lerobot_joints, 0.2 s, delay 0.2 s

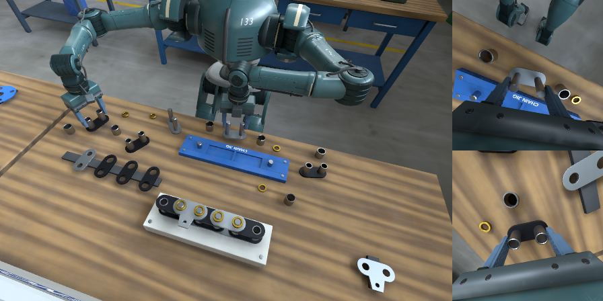R joints 69 72 -69 99 -96 92 -50, 440 -405 58, 1 1 -100, 97 -26 1, 74. L joints 93 36 -96 128 -90 85 -76, 323 96 69, -1 -1 -100, -22 98 0, 67. Torso joints 374. Base. Camera 908 215 673, -60 -15 -78, -29 96 4
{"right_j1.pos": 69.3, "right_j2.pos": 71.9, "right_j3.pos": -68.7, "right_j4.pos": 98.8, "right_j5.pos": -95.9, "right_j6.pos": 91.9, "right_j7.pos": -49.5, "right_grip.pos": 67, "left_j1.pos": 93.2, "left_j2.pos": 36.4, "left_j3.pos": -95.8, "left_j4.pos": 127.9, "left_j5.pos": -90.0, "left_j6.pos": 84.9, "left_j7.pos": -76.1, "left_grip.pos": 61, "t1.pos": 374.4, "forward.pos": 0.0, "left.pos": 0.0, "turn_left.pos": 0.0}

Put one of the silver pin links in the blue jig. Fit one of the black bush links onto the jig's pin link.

{"right_j1.pos": 77.0, "right_j2.pos": 64.6, "right_j3.pos": -68.9, "right_j4.pos": 107.7, "right_j5.pos": -92.8, "right_j6.pos": 100.1, "right_j7.pos": -6.5, "right_grip.pos": 58, "left_j1.pos": 96.1, "left_j2.pos": 32.7, "left_j3.pos": -91.8, "left_j4.pos": 115.5, "left_j5.pos": -84.5, "left_j6.pos": 88.6, "left_j7.pos": -91.3, "left_grip.pos": 52, "t1.pos": 374.4, "forward.pos": 0.0, "left.pos": 0.0, "turn_left.pos": 0.0}
